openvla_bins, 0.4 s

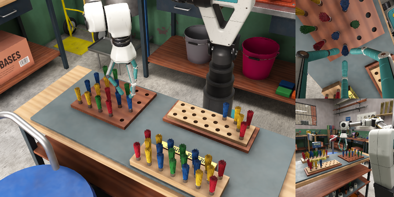R -71 -23 1128, 6 77 63, 100 -2 -7, 30, tips 0 -22 199, 18 11 199, -18 11 199. Base. Camera 1659, -6 -77 -63

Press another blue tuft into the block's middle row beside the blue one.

129 135 134 128 128 128 44 128 128 128 128 128 128 128 128 128 128 128 128
